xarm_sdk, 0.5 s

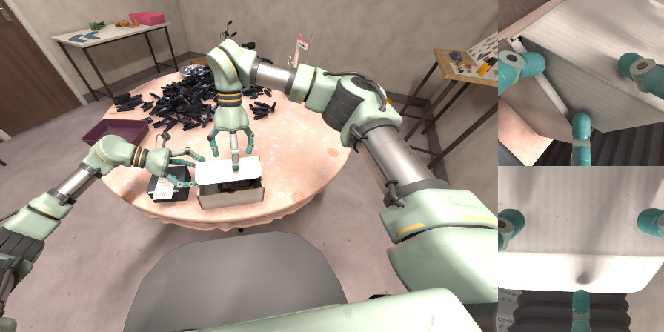R 481 -16 199, -27 3 -96, -46 -88 10, 99, tips 0 -58 146, 50 29 147, -50 29 147. L 513 107 123, 1 -89 -45, 10 -45 89, 68, tips 0 42 147, 36 -20 146, -36 -21 146. Base. Head -8 48. Camera 103 -9 576, 66 -9 -75, -14 -99 0
right.set_servo_cartesian([481.3, -15.9, 198.7, 174.0, 14.4, -29.0])
right.set_gripper_position(594)
right.move_thumb(0.0, -57.7, 146.4)
right.move_index(50.1, 28.8, 146.5)
right.move_middle(-49.7, 28.9, 146.5)
left.set_servo_cartesian([512.6, 106.6, 123.0, 117.0, 5.2, 3.0])
left.set_gripper_position(404)
left.move_thumb(0.0, 42.1, 146.5)
left.move_index(36.3, -20.3, 146.4)
left.move_middle(-36.2, -20.6, 146.3)
base.move(0.0, 0.0, 0.0)
head.move(-7.9, 48.1)

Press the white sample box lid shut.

right.set_servo_cartesian([483.6, -11.8, 164.9, 180.6, -1.1, -28.7])
right.set_gripper_position(595)
right.move_thumb(0.0, -57.9, 146.4)
right.move_index(49.9, 29.3, 146.4)
right.move_middle(-49.8, 28.7, 146.4)
left.set_servo_cartesian([511.6, 106.6, 118.6, 117.3, 6.0, 3.2])
left.set_gripper_position(439)
left.move_thumb(0.0, 40.5, 146.5)
left.move_index(40.4, -34.3, 146.7)
left.move_middle(-35.3, -20.0, 146.8)
base.move(0.0, 0.2, 0.0)
